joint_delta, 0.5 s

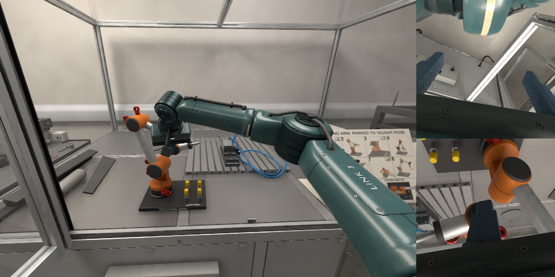R joints 108 24 -94 71 75 -78 57, 664 -149 231, 58 -9 -81, 15 99 0, 0. L joints 17 141 49 112 -15 113 -133, 152 210 418, 1 11 -99, 11 99 11, 110. Torso joints 343. Base. Head -24 19. Camera 114 -38 464, 86 -39 -32, -41 -91 0

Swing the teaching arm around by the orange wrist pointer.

R491517511468511517433500 L500501500500500500500500 B500500500 E500500
